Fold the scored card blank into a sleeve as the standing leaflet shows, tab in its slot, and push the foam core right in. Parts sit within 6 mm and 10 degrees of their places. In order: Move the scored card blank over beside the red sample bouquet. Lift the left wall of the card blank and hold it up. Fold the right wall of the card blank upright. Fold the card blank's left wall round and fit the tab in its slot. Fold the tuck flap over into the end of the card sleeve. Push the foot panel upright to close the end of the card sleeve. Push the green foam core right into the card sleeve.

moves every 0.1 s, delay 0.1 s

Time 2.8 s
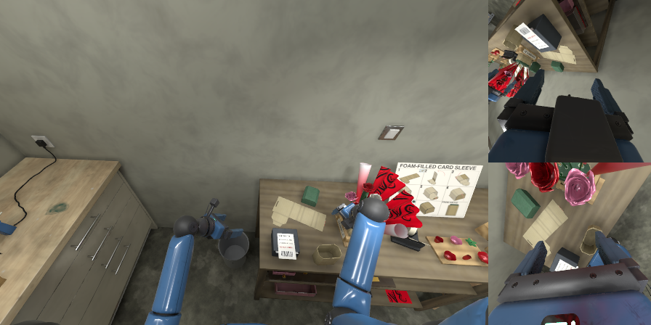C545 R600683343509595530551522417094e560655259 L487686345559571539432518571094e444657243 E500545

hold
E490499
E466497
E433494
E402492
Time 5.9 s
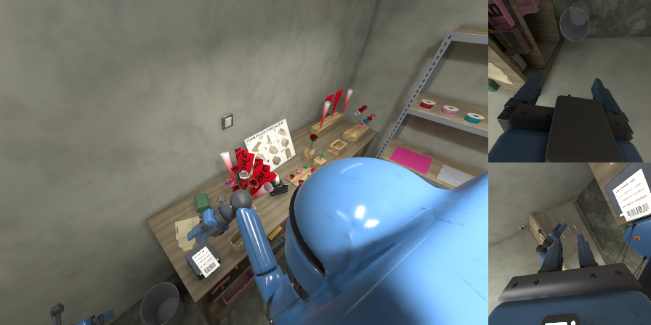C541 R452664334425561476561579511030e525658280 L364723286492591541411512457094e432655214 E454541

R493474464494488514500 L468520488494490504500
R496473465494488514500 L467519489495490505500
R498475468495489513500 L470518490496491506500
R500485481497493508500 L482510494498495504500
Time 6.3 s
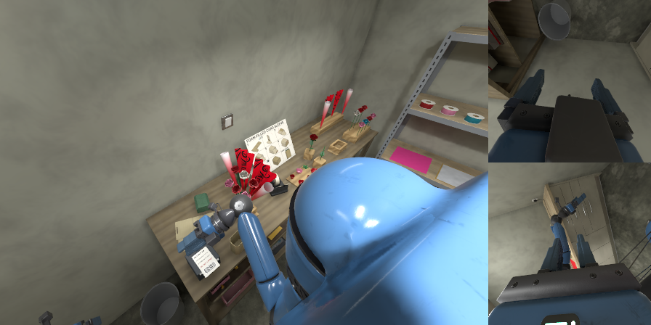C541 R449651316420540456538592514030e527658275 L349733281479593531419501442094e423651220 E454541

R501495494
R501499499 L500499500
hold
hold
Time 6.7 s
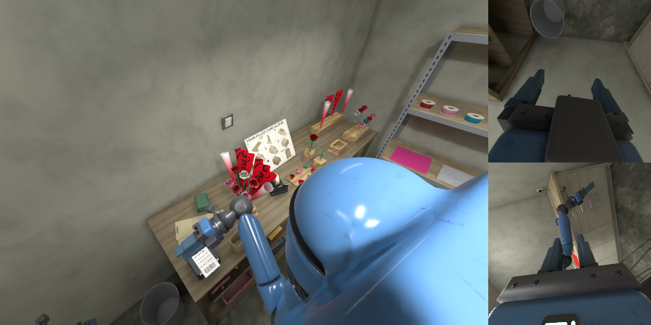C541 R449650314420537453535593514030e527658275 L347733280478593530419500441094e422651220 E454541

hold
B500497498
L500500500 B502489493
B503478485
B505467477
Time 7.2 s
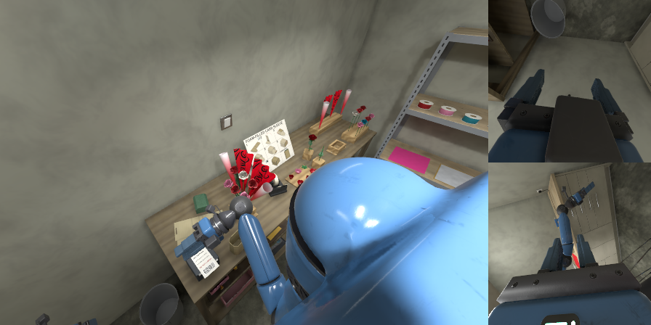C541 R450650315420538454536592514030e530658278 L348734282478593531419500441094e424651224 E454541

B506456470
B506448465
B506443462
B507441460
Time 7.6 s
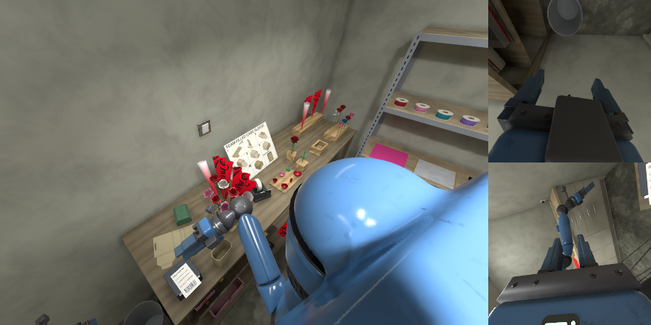C541 R449650315420538453536592514030e528658275 L348734281478593530419500441094e423651220 E454541

B507440459
B506442459
B506445462
B506451466
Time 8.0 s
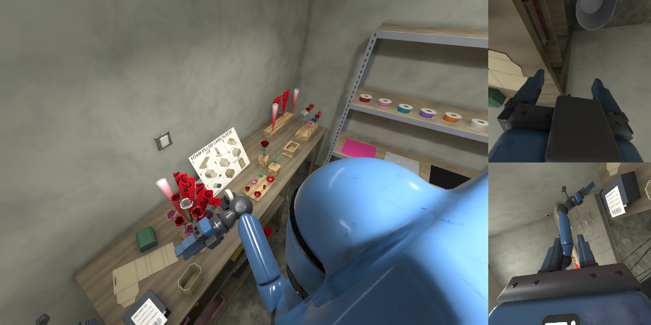C541 R449650314420537453536593513030e527658275 L347734280478593530419500441094e422651220 E454541

B506458471
B504468477
B503479485
B501490493
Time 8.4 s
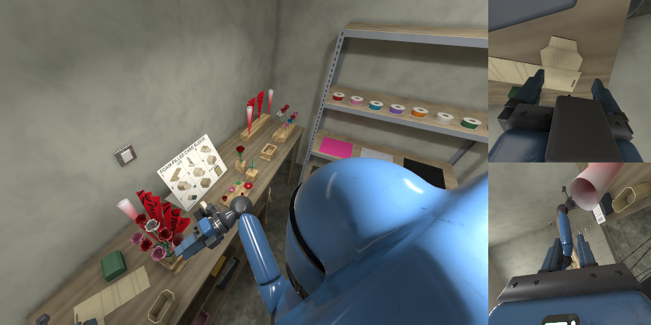C541 R449650314420537453535593513030e526658273 L346733279477593530419499441094e420651218 E454541

hold
hold
hold
R500500501
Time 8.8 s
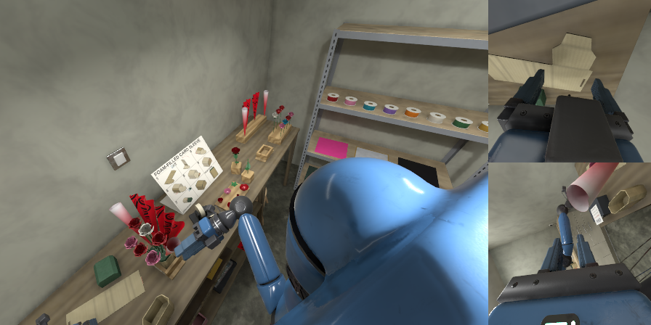C541 R449650315420538453535593514030e527658275 L347733281478593530419500441094e422651220 E454541

hold
hold
hold
hold
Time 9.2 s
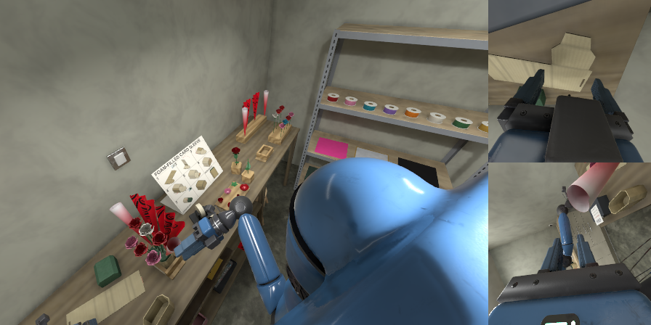C541 R449650314420537453535593513030e527658274 L347733280478593530419500441094e421651219 E454541

hold
hold
E511503
E537511
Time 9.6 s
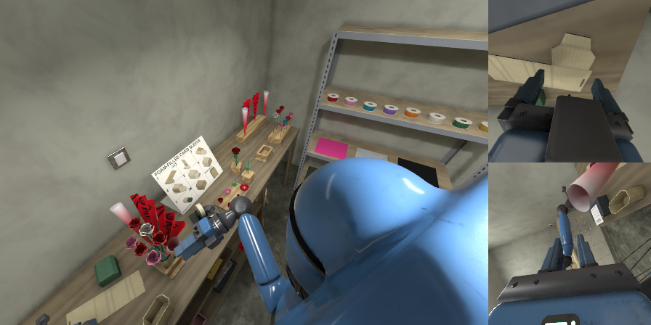C541 R449650315420538453536592514030e528658275 L347734281478593530419500441094e422651220 E454541

E571521
E601529
E620534
E622535
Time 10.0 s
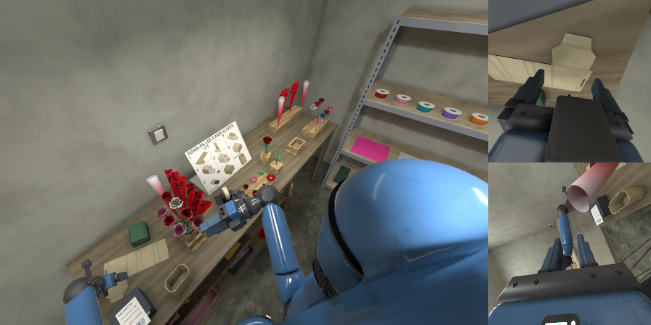C546 R478648326409537481538593502030e540656264 L371732326488593536405500469094e422649245 E473547

E607531
E577522
hold
hold
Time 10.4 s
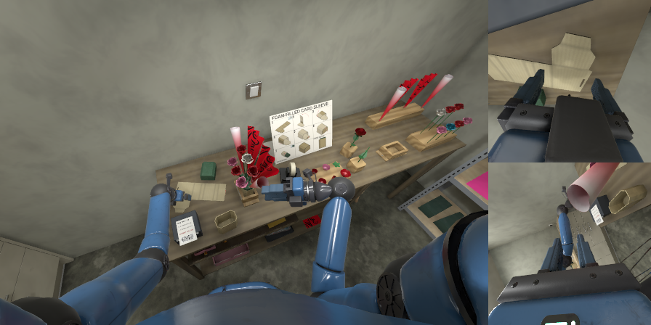C553 R519646328409538519535593486030e550654246 L420729371504593537401500510094e435647276 E496553

hold
hold
hold
hold
hold
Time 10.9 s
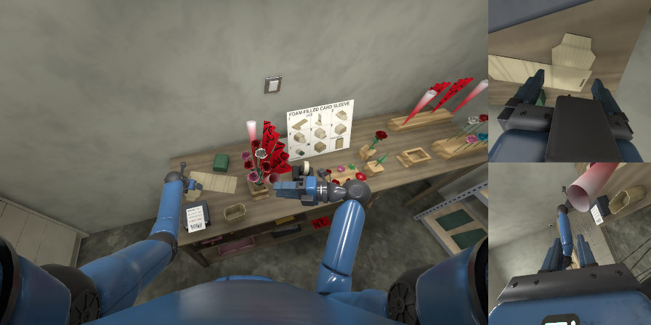C554 R525646327411538525534593484030e551654243 L429729376506593537401500516094e438647280 E500554

R501500500 L500508501
R502500500 L500516502
L500519502
L500518502500499500500
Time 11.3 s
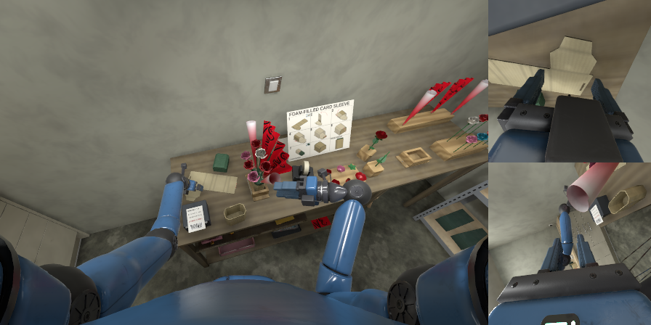C554 R525646327411537525534593484030e551654243 L429734376506593537401500516094e437646283 E500554

L500513502
L500508500
L500505499
L500504499500500500486
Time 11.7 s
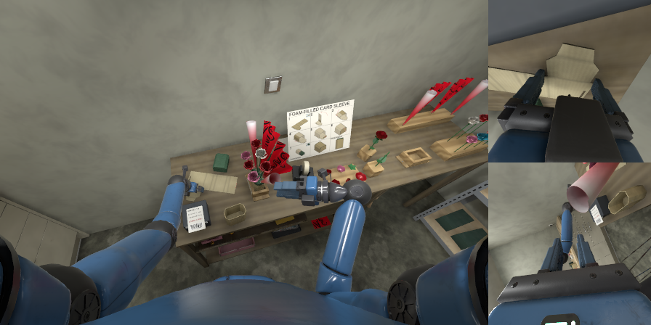C554 R525646327411537525534593484030e551654243 L429739377506593537401500516094e437643288 E500554

hold
hold
hold
hold
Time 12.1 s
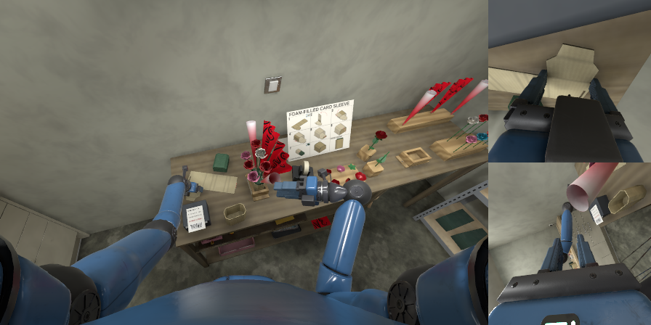C554 R525646327411537525534593484030e551654243 L429739377506593537401500516084e437643288 E500554

hold
R500500501 L500505499500500500494
hold
R500500502
R500500503
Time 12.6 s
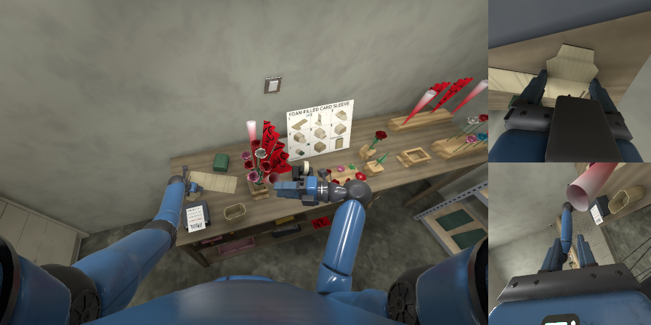C554 R525646327411537525534593484030e551654244 L429739377506592538401500516084e436643288 E500554

hold
hold
hold
L497486499500502500500
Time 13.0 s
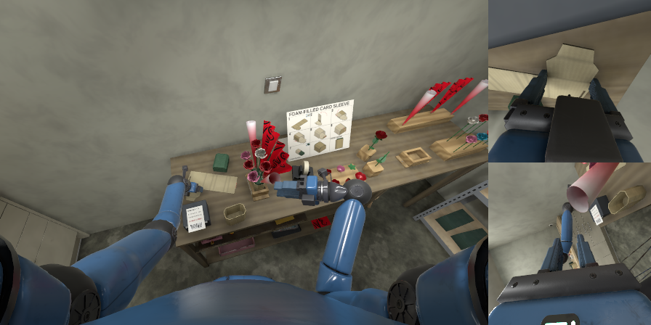C554 R525646327411537525534593484030e551654244 L429739377506593538401500516084e436643288 E500554

L494467499501504499500
L491461501503509499500
L489465499504514499500
L491468499504517499500
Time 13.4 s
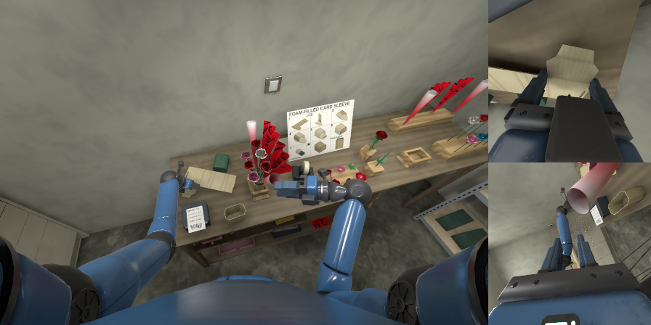C554 R525646327411538525534593484030e551654243 L426726376511591539403500526084e436646280 E500554

L495469501504518499500
L499470501505517499500
L500471499505517499500
L501471497505517499500
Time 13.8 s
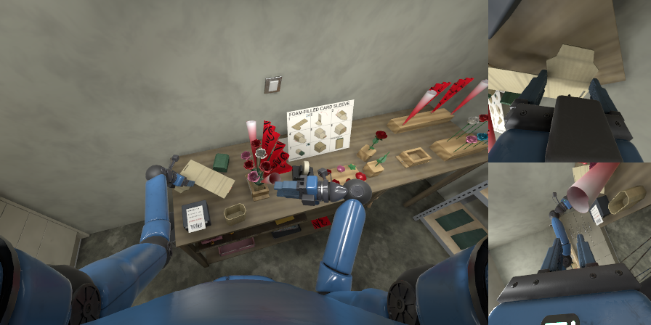C554 R525646327411538525534593484030e551654243 L424712377523588541414499551084e434647277 E500554

L502469495506517500500
L502468492506517500500
L501469490506517499500
L500469487506517499500
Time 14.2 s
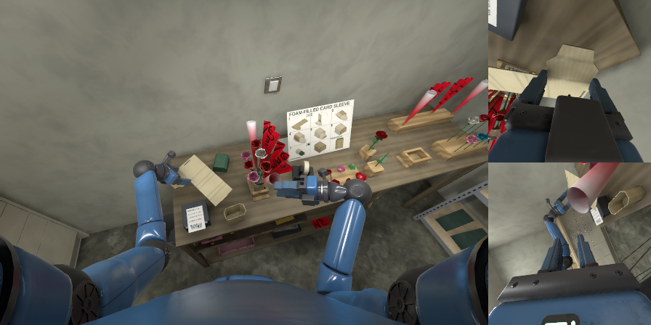C554 R525646327411537525534593484030e551654243 L425698374534585541430493571084e433648275 E500554

L499469485506516500500
L499468482507516500500
L498467479508516499500
L497467476508516499500
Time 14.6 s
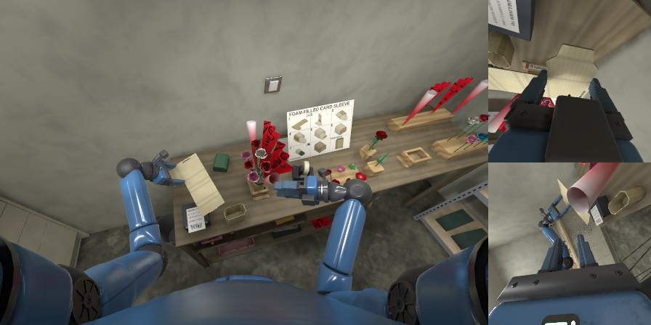C554 R525646327411538525534593484030e551654243 L424684366544580540450485585084e432649271 E500554

L497467474508516499500
L497467476509516500500
L498469479509515501500
L499480487505509500500
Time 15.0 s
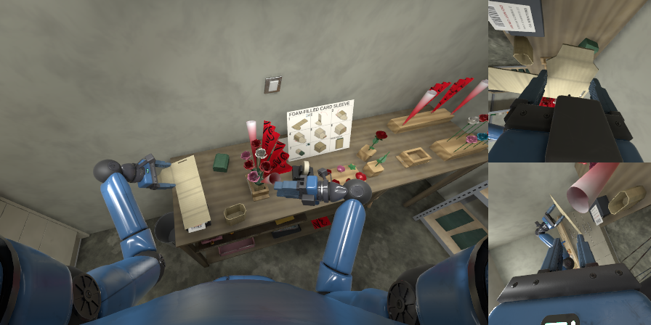C554 R525646327411537525534593484030e551654244 L423669356554575539472472592084e430650268 E500554

hold
L500500500
hold
L500500500
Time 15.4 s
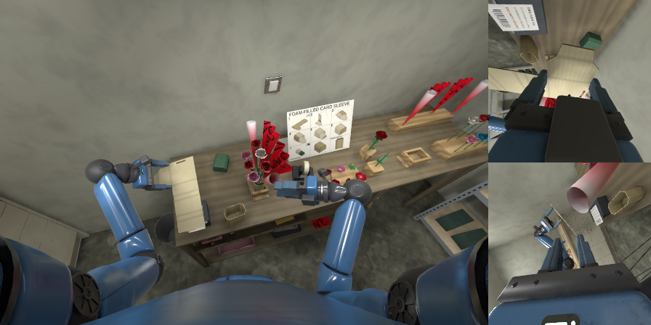C554 R525646327411538525534593484030e551654243 L423666353556573538477470592084e430650267 E500554

hold
B500499500
B499496502
B497491504
B496485506
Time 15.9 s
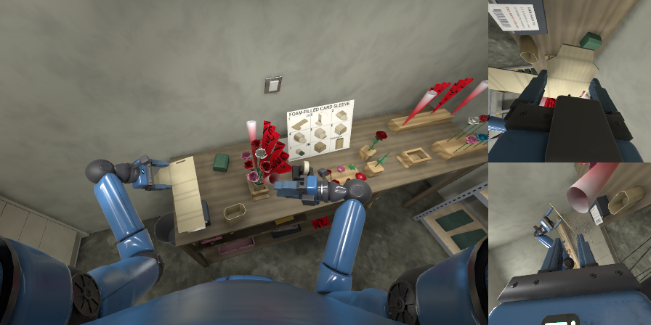C554 R526646327411538525535592484030e552654243 L423666353556573538477470592084e430650267 E500554

B494480508
B493476510
B492472512
B491468514
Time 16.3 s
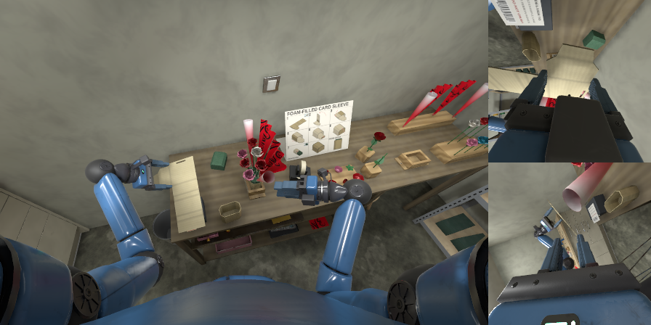C554 R525646327411538525535592484030e550654244 L423666353556573538477470592084e428650268 E500554

B490464516
B489461517
B488458518
B487455519
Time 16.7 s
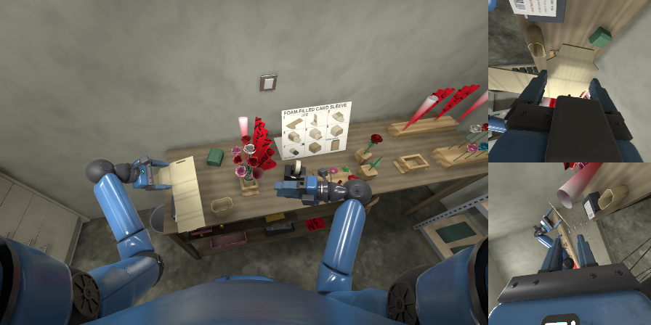C554 R526646327411538525535592484030e550654244 L423666353556573538477470592084e428650268 E500554

B487452521
B486450522
B486448522
B486447523
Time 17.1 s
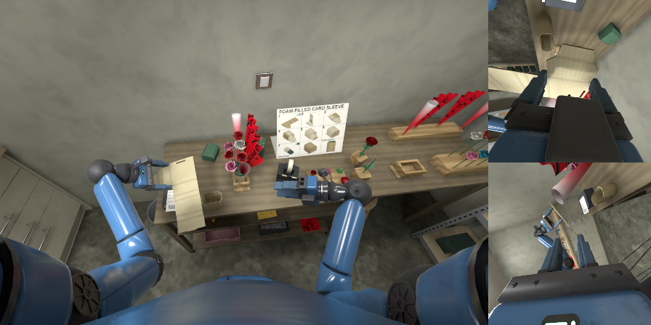C554 R525646327411538525534593484030e549654244 L423666353556573538477470592084e427650269 E500554

B486447523
B485448523
B485447523
B485448523
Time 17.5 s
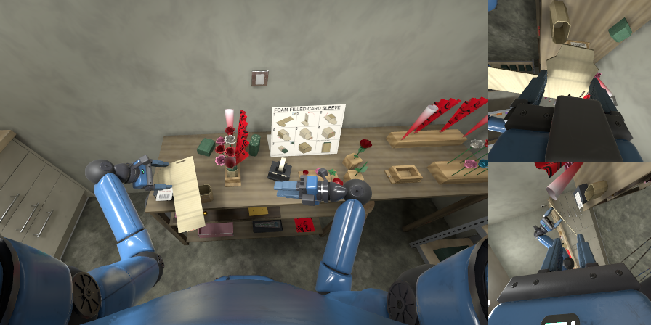C554 R525646327411538525534593484030e548654244 L422666353556573538477470592084e427650269 E500554

B486450522
B487452521
B487453520
B487455519
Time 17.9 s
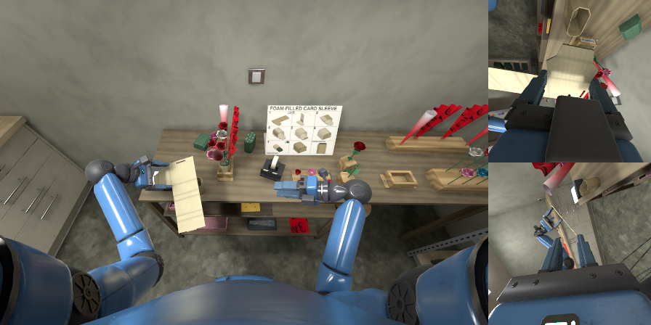C554 R525646327411537525534593484030e548654244 L422666354556573538477470592084e427650269 E500554

B488459518
B490462516
B491466515
B491470513
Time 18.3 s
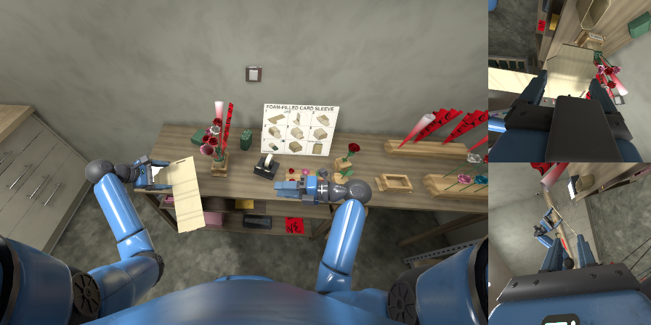C554 R525646327411537525534593484030e549654244 L422666354556573538477470592084e427650269 E500554

B492475511
B494479509
B495483507
B496488505
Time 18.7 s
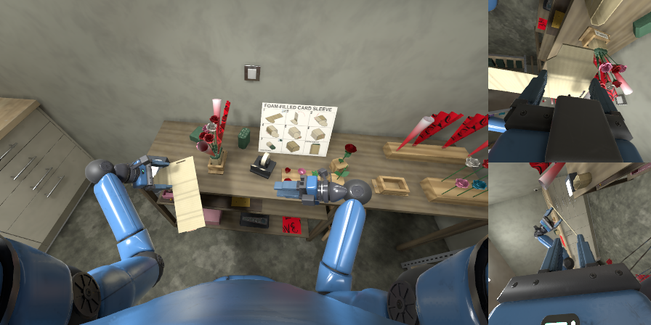C554 R525646327411537525534593484030e550654244 L422666354556573538477470592084e428650268 E500554

B498493503
hold
hold
hold
